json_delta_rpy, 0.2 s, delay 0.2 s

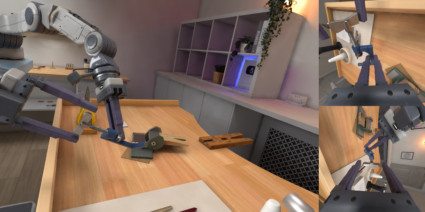R 549 -500 169, 90 -1 -43, 42 -15 89, 66. L 636 -463 114, 13 -54 -83, -25 79 -55, 11. Camera 526 -868 321, 44 85 -27, 90 -42 14

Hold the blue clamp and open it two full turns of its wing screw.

{"right": {"position": {"x": 0.3, "y": 0.0, "z": 0.0}, "rotation": {"roll": 20.3, "pitch": 1.9, "yaw": -9.4}}, "left": {"grip": 0.00}}
